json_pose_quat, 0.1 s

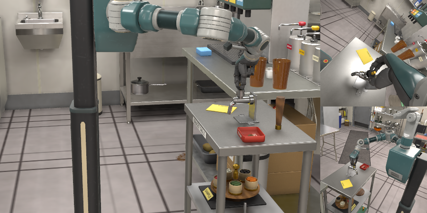R 507 -16 145, -2 0 -100, -9 100 0, 18, tips 15 30 124, 24 64 125, 6 64 124, -10 43 56, -22 42 51. Base. Camera 115 -1923 652, 4 95 -30, 100 -4 1
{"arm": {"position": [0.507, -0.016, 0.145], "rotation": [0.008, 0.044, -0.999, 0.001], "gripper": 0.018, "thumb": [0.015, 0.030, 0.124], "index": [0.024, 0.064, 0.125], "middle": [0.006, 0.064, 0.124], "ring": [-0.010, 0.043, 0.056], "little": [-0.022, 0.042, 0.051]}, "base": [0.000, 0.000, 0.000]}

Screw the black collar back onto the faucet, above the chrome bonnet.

{"arm": {"rotation": [0.005, 0.053, -0.999, 0.001], "gripper": 0.003, "thumb": [0.018, 0.041, 0.121], "index": [0.023, 0.057, 0.123], "middle": [0.006, 0.060, 0.122], "ring": [-0.010, 0.043, 0.055], "little": [-0.021, 0.042, 0.051]}}
